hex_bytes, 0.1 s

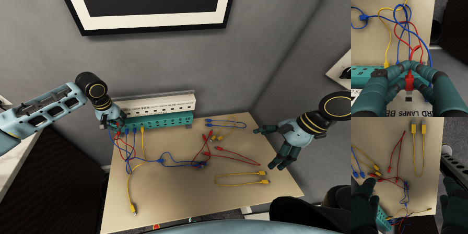R 326 427 212, -26 97 0, -2 0 -100, 112, tips 18 -66 131, 19 66 131, -19 66 131, -19 -66 131. L -255 470 337, 0 100 5, -99 0 -15, 0, tips 18 5 131, 19 -4 131, -19 -13 130, -19 13 130. Base. Camera 1448, 0 77 63, 100 0 0

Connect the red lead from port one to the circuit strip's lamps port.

8008008008008008000008008008008008008008008008008008008007CC7F37FD800800800FEE800800800800800800800800800800800800800800800
